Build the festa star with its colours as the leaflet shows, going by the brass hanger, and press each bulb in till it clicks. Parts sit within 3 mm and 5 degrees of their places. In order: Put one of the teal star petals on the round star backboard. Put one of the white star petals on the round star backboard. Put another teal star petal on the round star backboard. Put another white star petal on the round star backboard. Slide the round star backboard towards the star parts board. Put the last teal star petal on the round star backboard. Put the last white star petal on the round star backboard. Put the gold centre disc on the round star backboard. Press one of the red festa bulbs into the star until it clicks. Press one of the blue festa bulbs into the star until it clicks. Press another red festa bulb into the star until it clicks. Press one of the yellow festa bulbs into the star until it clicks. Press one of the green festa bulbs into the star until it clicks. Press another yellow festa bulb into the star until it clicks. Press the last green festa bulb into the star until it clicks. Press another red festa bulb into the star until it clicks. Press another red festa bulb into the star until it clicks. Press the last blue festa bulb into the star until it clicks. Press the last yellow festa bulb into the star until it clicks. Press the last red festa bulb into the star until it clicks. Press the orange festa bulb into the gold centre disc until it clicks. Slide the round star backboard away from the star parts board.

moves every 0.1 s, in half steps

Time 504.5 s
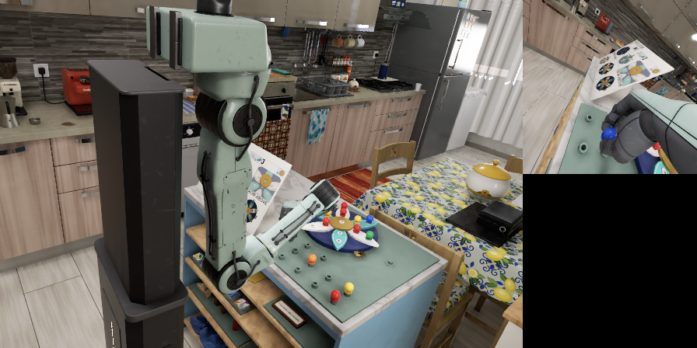C525 R544676517498600504470496595014t520539648i531571650m508572650r487550570e496656439

R554478574500532500500
R556488581503534499500t501511496m500494497r500501498
R556496581503534499500t501513496i499494498r500501499
R556500581501536498500t501515496i498493498m499493497
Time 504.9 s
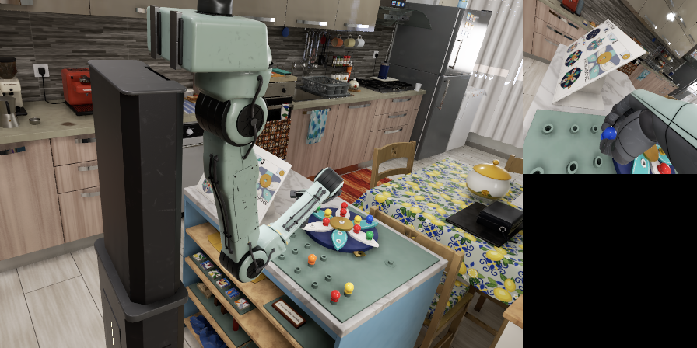C525 R557674535499600504495496600013t520539648i531570650m508572649r487551567e506654448

R556500581501536498500t501515496i498492498
R553506576501532498500
R548514568502530497500i499492497
R536524551502524497500
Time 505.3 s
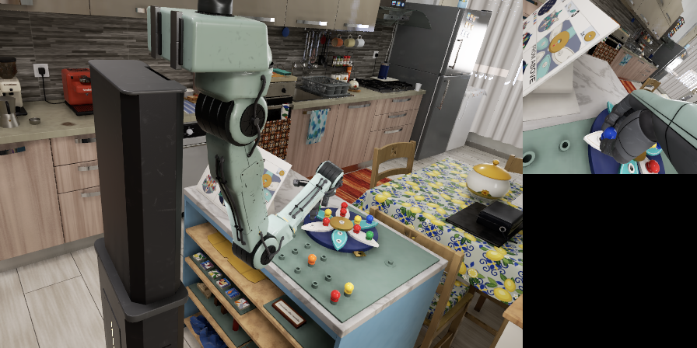C525 R568676551500600504519496598013t519539648i531570650m507571649r487551567e513651458

R522534529502514497500
R509536511
R503530502501502498500
R501520498t501512496i499494498m500494497
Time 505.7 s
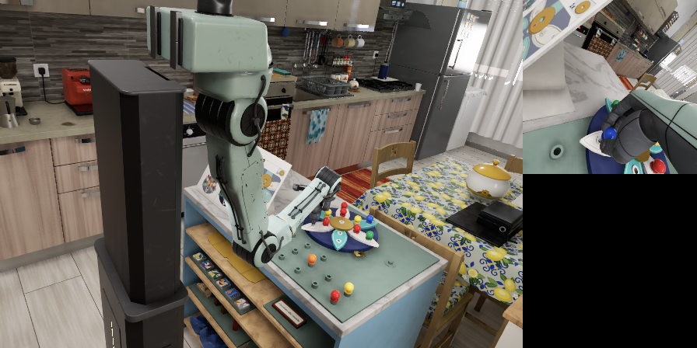C525 R570682554501600504523496597013t519539648i531570650m507571649r487551567e513651459

Rt501510497i499495499m500495498
R498502499
hold
hold
R499502502
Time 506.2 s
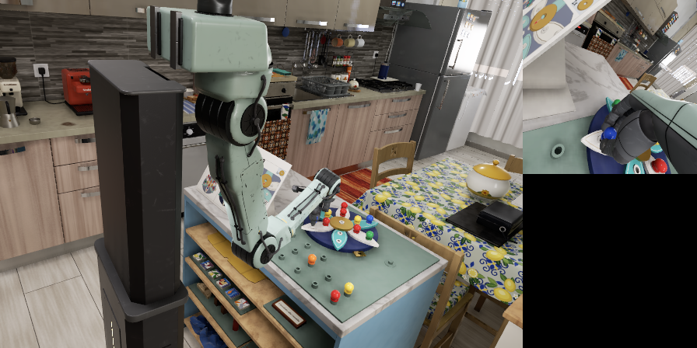C525 R570683554501600505523495597013t519539648i531570650m508571649r487551567e512651459

R497506501
R497508501
R500506500
R500506500
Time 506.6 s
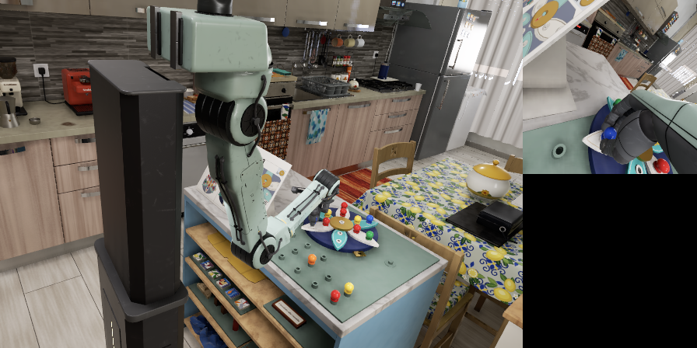C525 R570684554501600504523495597013t519539648i531570650m508571649r487551567e512651459

R500508500
hold
hold
hold
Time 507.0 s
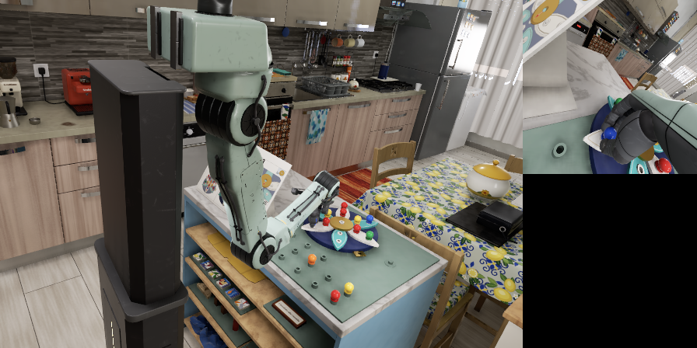C525 R570685554501600504523495597013t519539648i531570650m508571649r487551567e512651458

R500508500
R500516500
R500522500
R498526499t502512497i498494498
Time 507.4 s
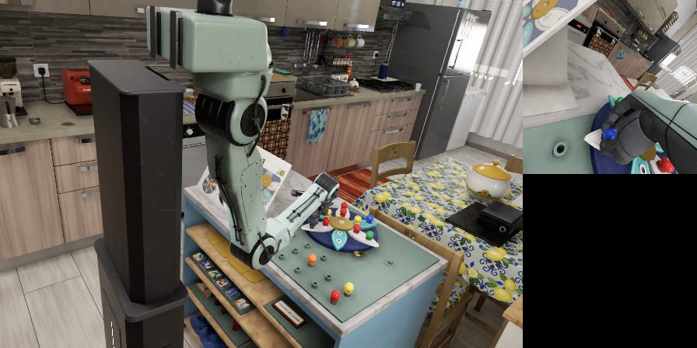C525 R570687554501600505523495597013t519539648i531570650m508571649r487551567e512651458

R498530499t502514496i498493497m500495498
R498534499499500502500
Rt501509498i499496499m500497499r500500501
R500530500t501504499i500498500m500499500r500499503
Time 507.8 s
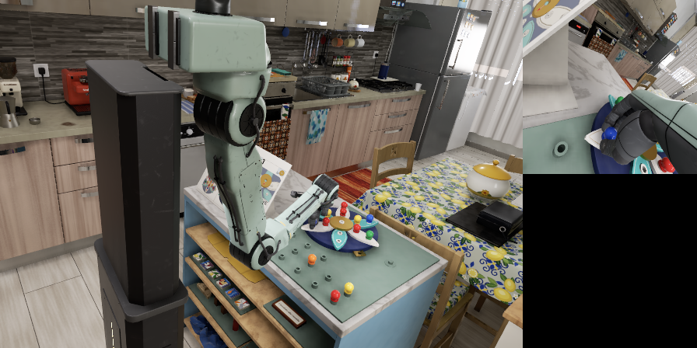C525 R570688554501600506523494597013t519539648i530570650m507571649r487552568e512651458

R500520500r500499504
R499506497
R499498497t501508499i499497499m500498500r500499502
R498492499t501508498
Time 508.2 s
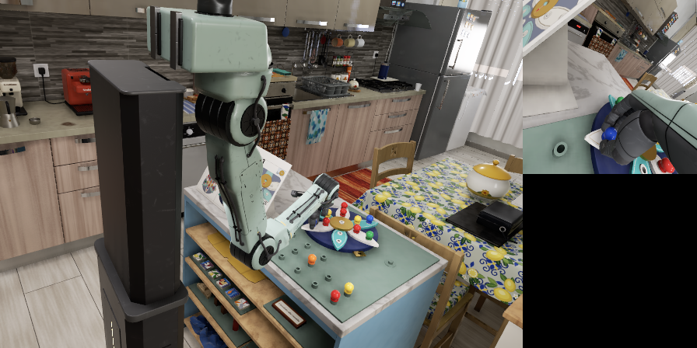C525 R570687554501600505523495597014t520538648i531570650m507572649r487550572e511651458

R498492499t501508498i499495498m500496498
Rt501509498m500495498
Rt500509497i499494498m500494497r500501499
Rt500510497
Rt500508498i499495499m500495498
R500496500t500503499i500499499m500498499r500499500
R500498500t500499500i500501500m500501500r500499501
R498496499
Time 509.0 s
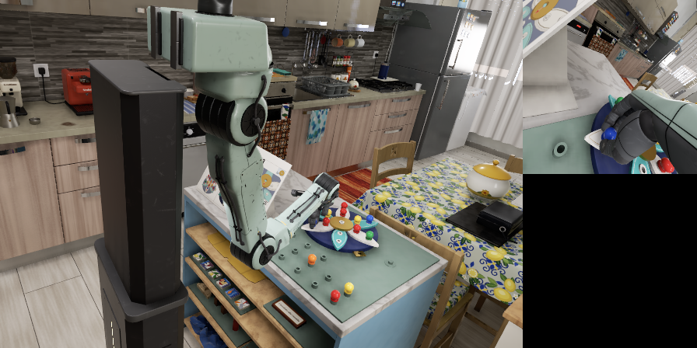C525 R570687554501600505523495597015t520538648i531571650m507572650r487550571e512651458

R498492499t500499500i500501500m500501500
R500484500i500501500m500501500
R501474498t500497500i500503500m500502500
R501460496t500494500i500509500m500506499r500499502
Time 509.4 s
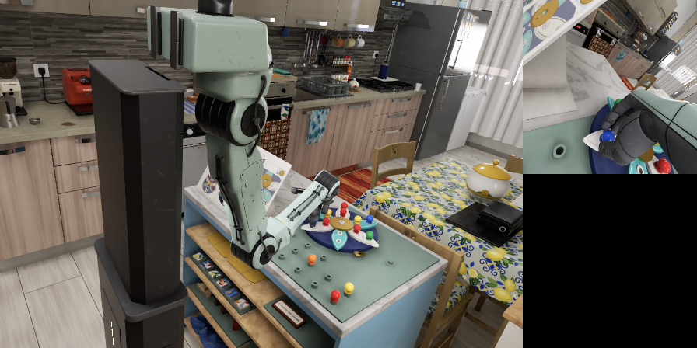C525 R570684554501600505523495597022t520535649i531574650m507576651r487550572e512651458

R502454487500502500500t500492500i499510499m500508499r500499505
R509468458500508500500t500496500i500507500m500506500r500499506
R517488427500514500500i500502500m501502500
R521498408499518502500r500500503
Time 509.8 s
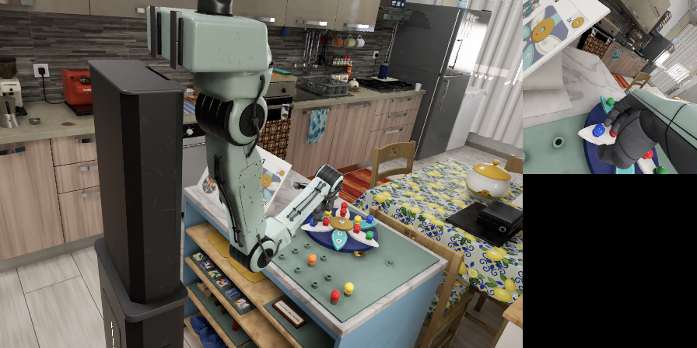C525 R572676545502600506529494596035t520529649i531583650m508583650r487548578e510652454

R523500397499520502500t500501500
R524502396498520499500
R525504399497520501500
R525502399497520501500
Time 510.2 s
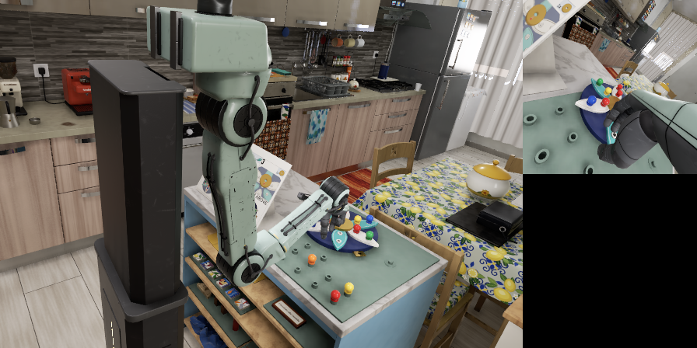C525 R577676522502600506543494590034t520530649i531582650m508583650r487548580e503655444

R524502396497520501500
R522502395497520501500
R524502396497520501500
R525502399498520499500
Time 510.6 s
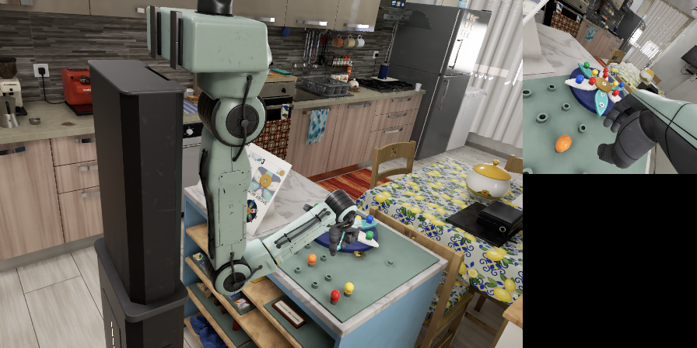C525 R583676499503600505557494582034t520530649i531582650m508583650r487548580e496656437

R523504400498520499500
R522508406497518501500
R518512418497516501500
R513522437497514501500
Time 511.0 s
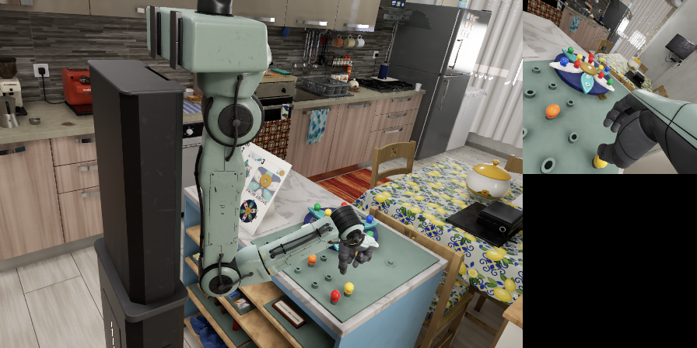C525 R587677479504600505567494574034t520530649i531582650m508583650r487548580e491656436

R510528456497510501500
R506526477
R502522494
R500514500
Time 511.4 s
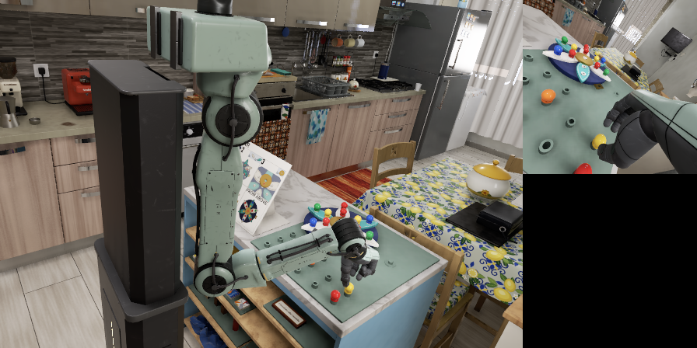C525 R589683473503600504571495571034t520530649i531582650m508583650r487548580e488656435

hold
hold
R500514500
R501528498
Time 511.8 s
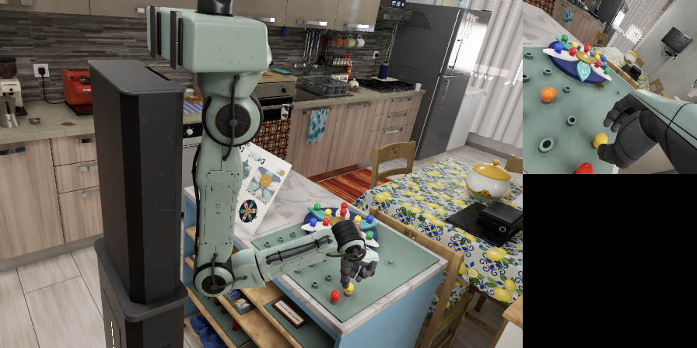C525 R589685473503600504571495571034t520530649i531582650m508583650r487548580e488656435

R500534500
R500534500
R500524500
R500514500
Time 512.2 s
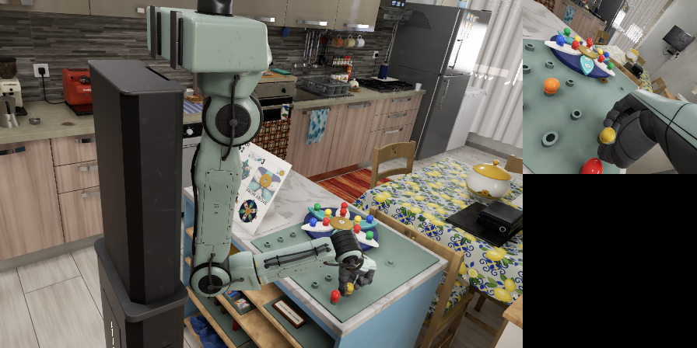C525 R589691473503600504571495571034t520530649i531582650m508583650r487548580e486656435

hold
R500502500
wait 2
Rt500503500i500497500m500497500
Rt500504500i500495500m500495500
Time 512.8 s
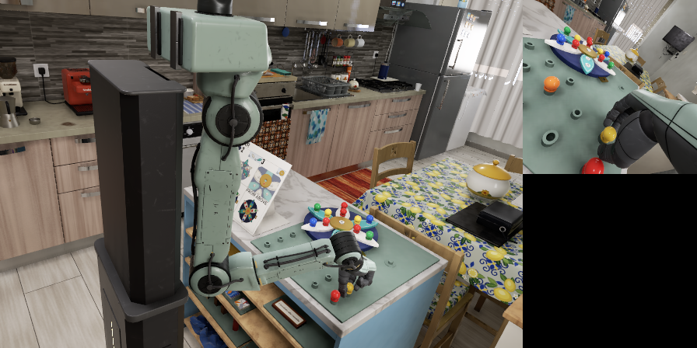C525 R589692473503600504571495571033t520531649i531582650m508582650r487548580e486655435

Rt500504500i500495500
Rt500504500i500495500m500495500
Rt500504500i500495500m500495500
Ri500495500m500495500
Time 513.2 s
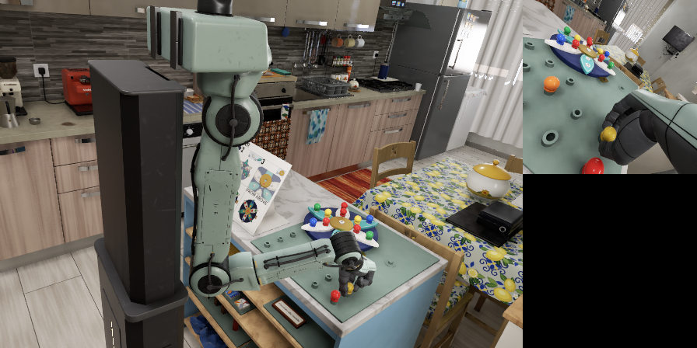C525 R589692473503600504571495571021t520536649i531575650m508576650r487548580e486655435

Rt499504500i500495500m500495500
Rt499504500i500495500m500495500
Rt500499500i499500500m500495500
Rt501506499i499497499m499498499r500500499
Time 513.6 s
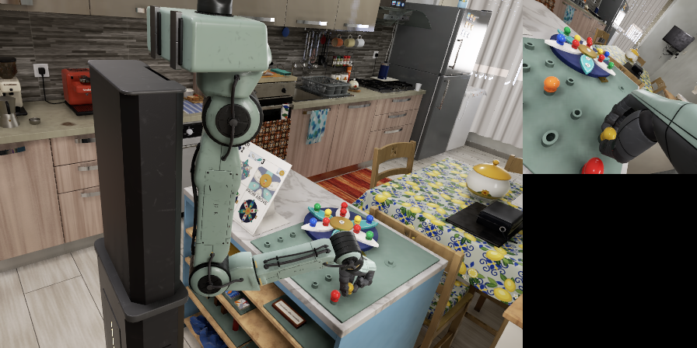C525 R589692473504600504571495571016t519537649i531572651m509571650r487548580e486655435

Rt502513496i499494498m499496497r500500497
Rt501514496r500500496
R500496500
R500488500i498492498m500494498r500500497
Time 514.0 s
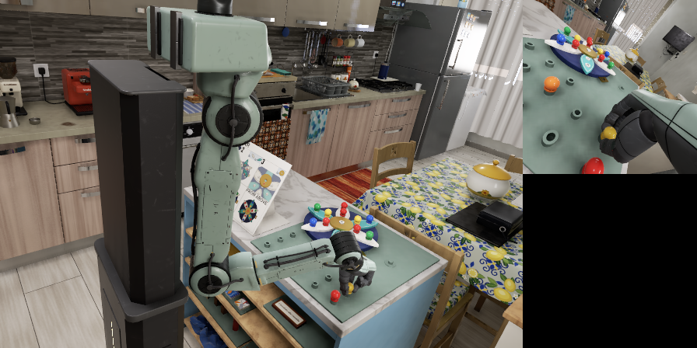C525 R589692473503600504571495571013t520539648i531572650m508571649r487548576e486655435

R500478500t501512497r500500497
R500470500r500500497
R502460501t501513496i499492497r500501497
R501450506500502500500r500501497
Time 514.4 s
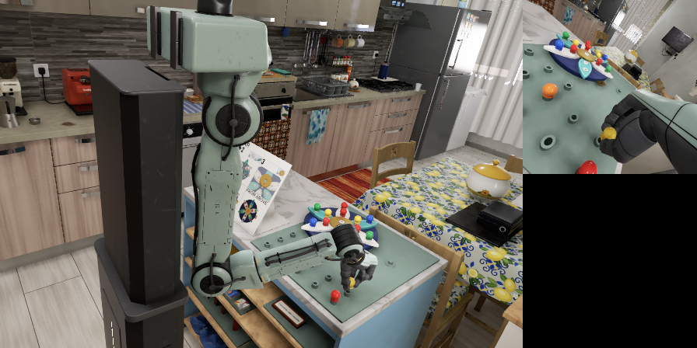C525 R589685473504600504571495571013t519539649i531571650m508570650r487549572e488656435

R502448523500508500500
R504454548499516502500r500501497
R505464571499524502500t501515495i498492497m500494497
R507476584500528500500t502517495i498491497m500493497r500501498
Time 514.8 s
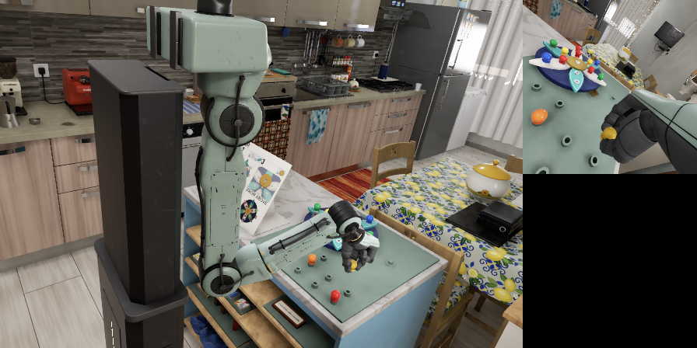C525 R590675482503600503579496562013t519539648i531571650m508570649r487550569e492656436

R508486589501530498500r500502499
R508494592501532498500t502517495i498490497
R508498592501532498500
R509500595501532498500
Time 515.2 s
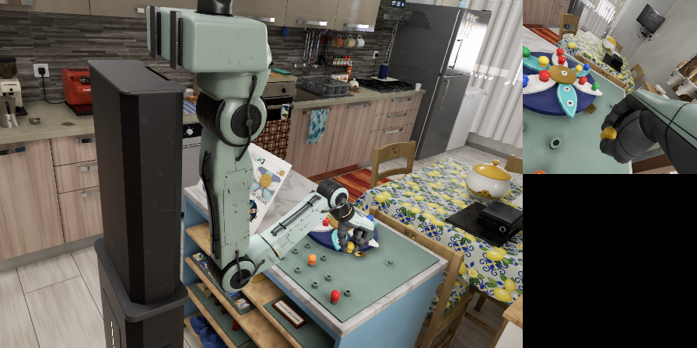C525 R592673503505600501591495541012t520539648i531571650m508570649r487552568e500655441

R508500597502532501500
R507500598502534501500
R507500598501534498500
R508500597501532498500
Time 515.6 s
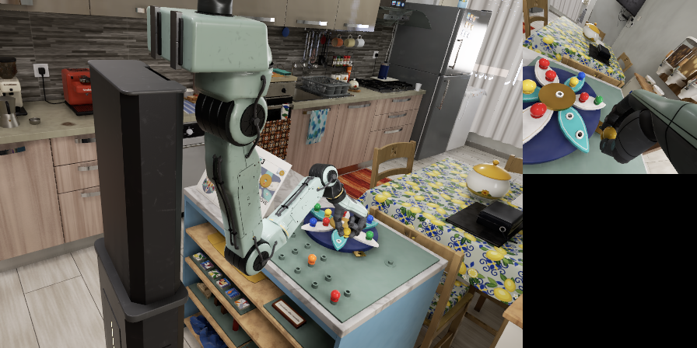C525 R593674524505600500599495515012t520539648i531571650m508570649r487552568e509652456

R508502592500530500500
R508510582500528500500
R504520565501522498500
R502530540503514499500
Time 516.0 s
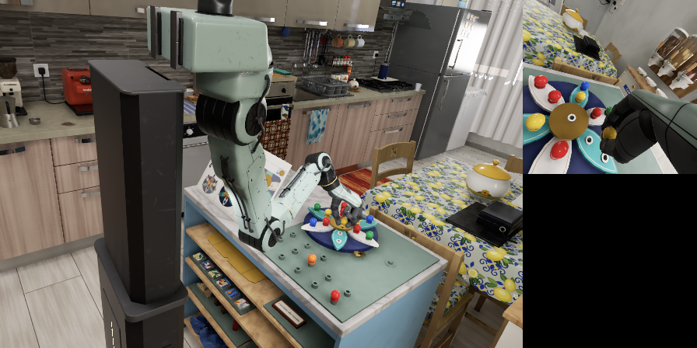C525 R595676543505600499600495494012t519539648i531571650m508570649r487552568e516646472

R501534520502506501500
R501528506
R500518500
hold
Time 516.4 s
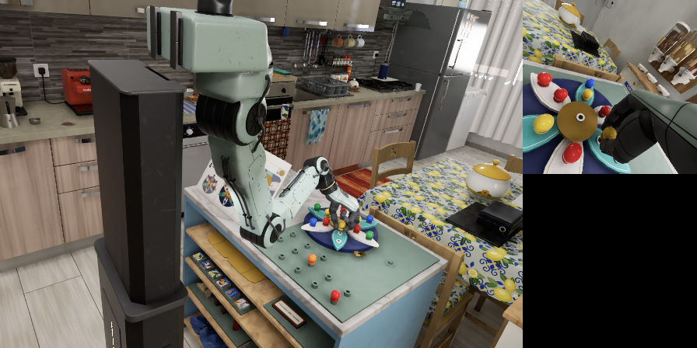C525 R595683545505600499599495491012t520539648i531571650m508570649r487552568e516645473

R500502500
hold
hold
R500502500
R500504500
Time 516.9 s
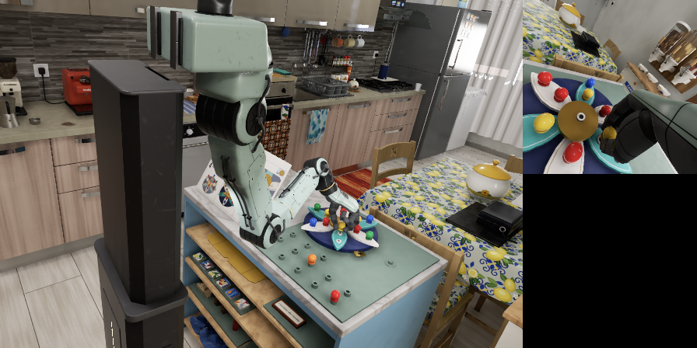C525 R595683545505600500599495491012t520539648i531571650m508570649r487552568e516645473

R500506500
R500508500
R500508500
R500508500
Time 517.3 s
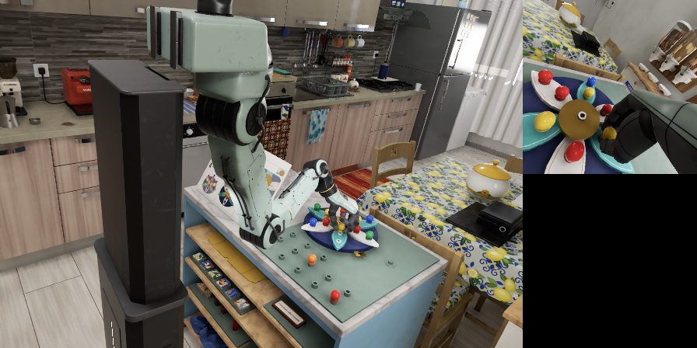C525 R595685545505600500599495491012t520539648i531571650m508570649r487552568e516646473

hold
hold
hold
R500508500
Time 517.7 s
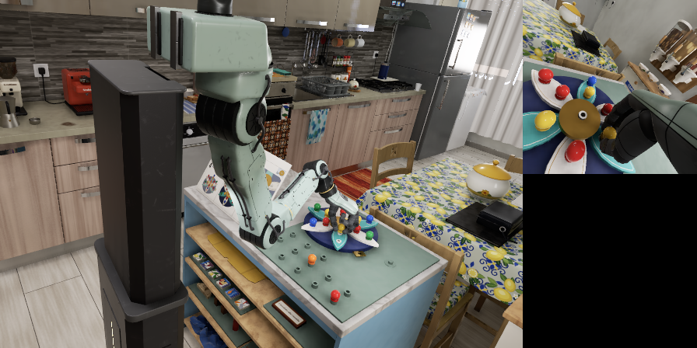C525 R595685545505600500599495491012t520539648i531571650m508570649r487552568e516646473

R500516500
R498522499
R498526499500502500500
R499532497
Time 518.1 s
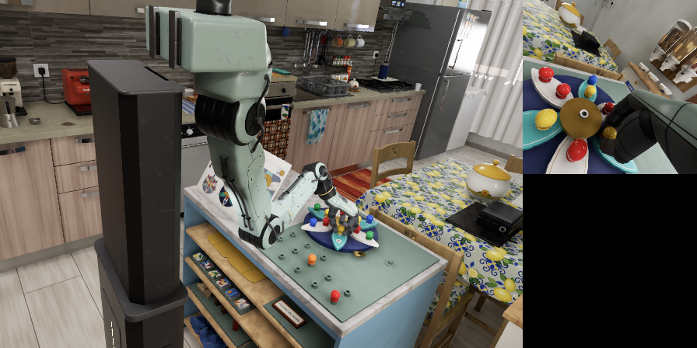C525 R595687546506600500599494490012t519539648i531570650m508570649r487552568e516646473

R498534499
R498536499
R500534500t502515495i498492497
R500522500t501510498i499494498m500496499r500499501
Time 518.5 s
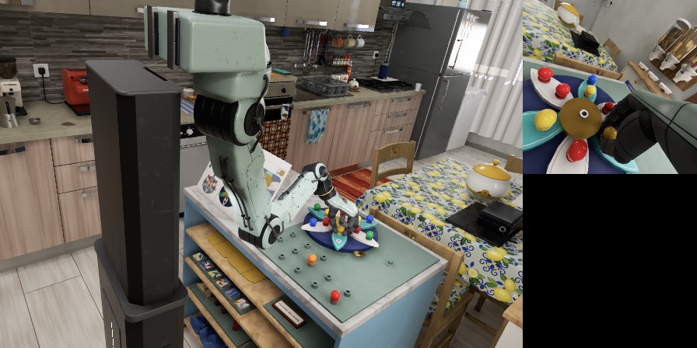C525 R595687546505600501599495490012t519539648i531570650m508570649r487552568e516646473

R498510499t501506499i499497499m500498500r500498503
R498500499
R498494499r500499504
hold
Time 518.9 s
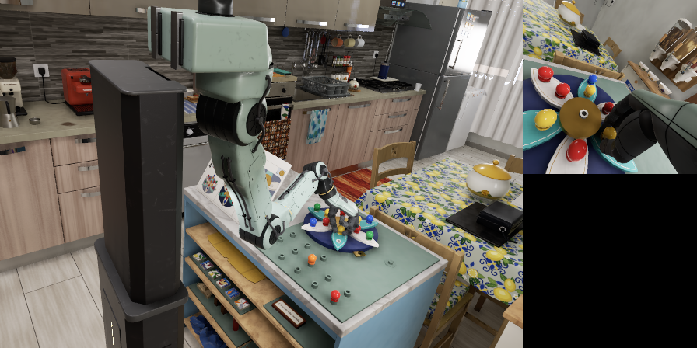C525 R595687545505600500599495490014t519539649i531571650m508571650r487550572e516646473

Rt501509498i499494498m500495498
hold
Rt501510497i499493498m499494497r500500499
Rt501508498i499495498m499496498
Rt500503499i499498499m500499499r500500499
R500498500t500499500i500501500m501501500r500500501
hold
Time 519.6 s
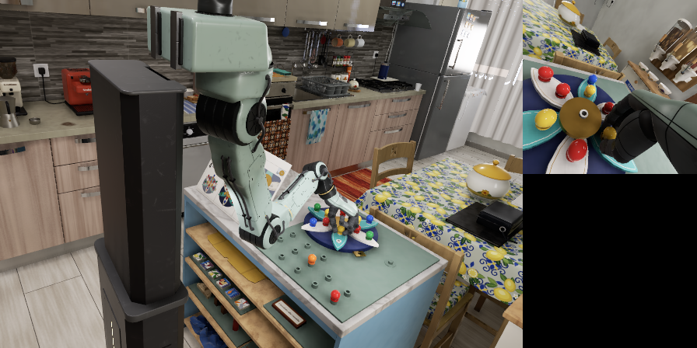C525 R595687546505600500599495490015t519538649i531572650m508572650r487550572e516646473

R501492498t500499500i500501500m500501500
R500484500t500499500i500501500m500501500
R498474499t500497500i500503500m500503500
R498458496t501495499i499507499m500507499r500499502
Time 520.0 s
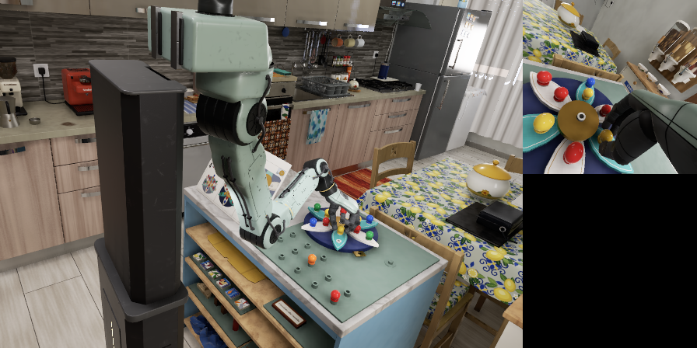C525 R595682545505600500599495490022t519534649i532576651m509575650r487550573e516646473

R496452488500502500500t501492499i499509499m500510499r500499504
R490468457500510500500t500495500i499506500m500507500r500499505
R484488427500518500500t500499500i500502500m500502500r500499504
R480498407499524502500
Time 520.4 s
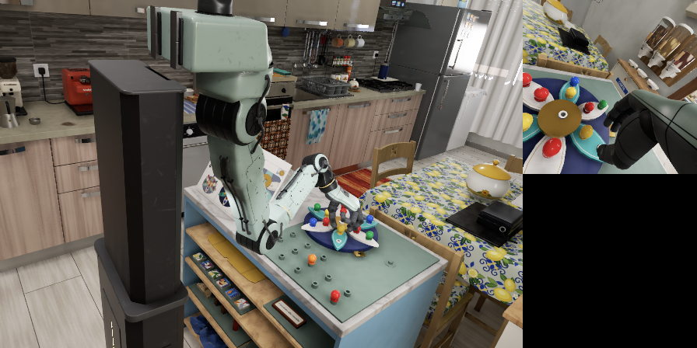C525 R592676534505600500598495481035t520529648i531583650m509583650r487548578e514648469

R477502398497526501500r500500502
R476502395497526501500
R476502395499526502500
R476504395499526502500
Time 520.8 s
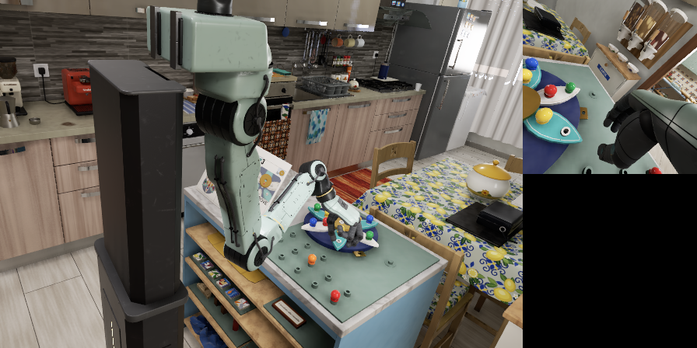C525 R587676511505600499592495462034t520530648i531582650m509583650r487548580e507652457

R476504395497526501500
R476502395497526501500
R476502395497528501500
R476502395497528501500
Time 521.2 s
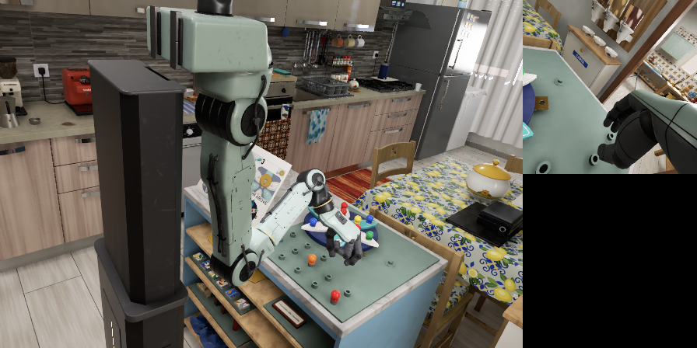C525 R582676488505600498583495444034t520530648i531582650m509583650r487549580e500655445

R477504398497526501500
R480506405497524501500
R482510416497522501500
R486520435497516501500
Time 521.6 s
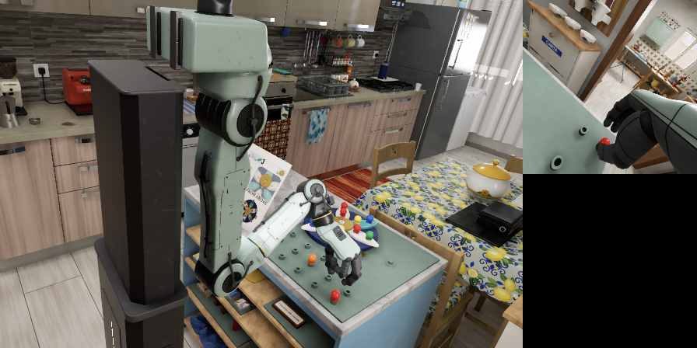C525 R578678468504600497572495431034t520530648i531582650m508583650r487549580e492656436

R488528456497512501500
R494528477
R498522492
R501512498
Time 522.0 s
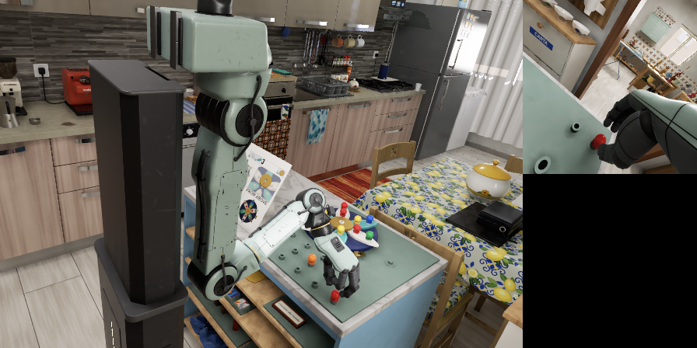C525 R576683463504600496569495428034t520530648i531582650m508583650r487549580e488656432

R500504500
hold
hold
R500514500
R502530501
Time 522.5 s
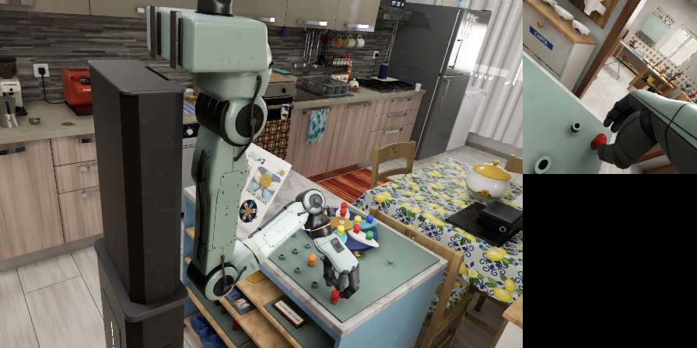C525 R577684463504600496569495428034t520530648i531582650m509583650r487549580e487655432

R500536500
R500534500
R499524502
R499514502
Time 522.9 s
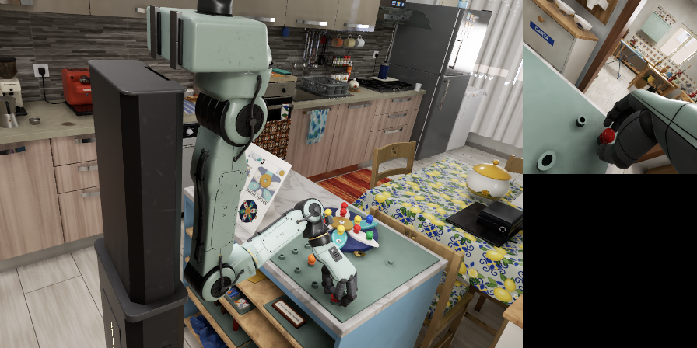C525 R577691464504600496569495428034t520530648i531582650m509583650r487549580e486655431

R500506500
hold
hold
Ri500499500m500499500
Rt500504500i500495500m500495500
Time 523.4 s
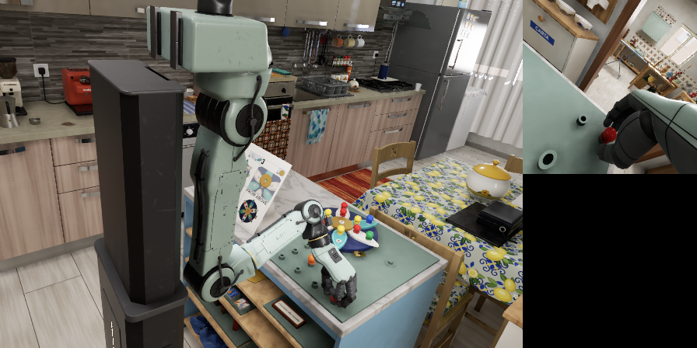C525 R577692464504600496569495428033t520530648i531582650m508582650r487549580e486655431

hold
Ri500495500m500495500
Rt500503500i500495500m500495500
Rt500503500i500495500m500495500
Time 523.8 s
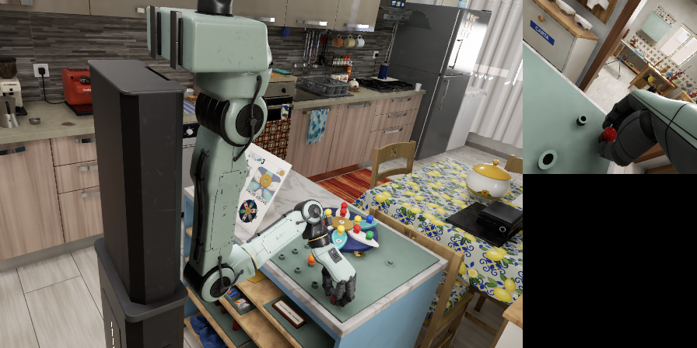C525 R577692464504600496569495428022t520535648i531575650m508575650r487549580e486655431

Rt500503500i500495500m500495500
Rt499503500i500495500m500495500
Rt499504500i500495500m500495500
Rt500501500i500499500m500499500
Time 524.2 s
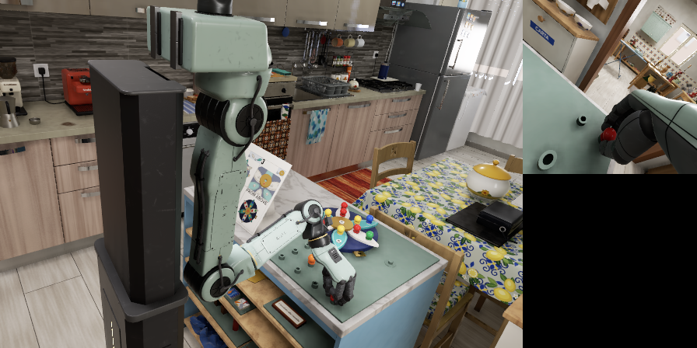C525 R577692464504600496569495428015t519536649i531570650m509571650r487549580e486655431

Rt501507498i499497498m499498498r500500498
Rt502514496i498495498m499495497r500500496
R500498500t502518494i498492497m499492496
R500492500t502516495r500500496
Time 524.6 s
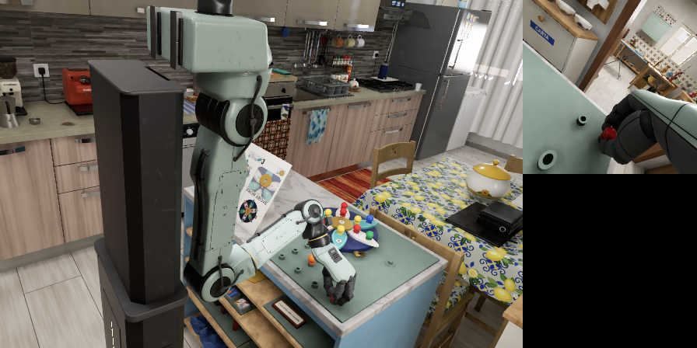C525 R577692464504600496569495428013t520539648i530571650m508570649r487549576e486655431

R500482500i499491497m500492497r500500497
R500474500t501515496r500500497
R500468500r500501497
R501458503r500501497
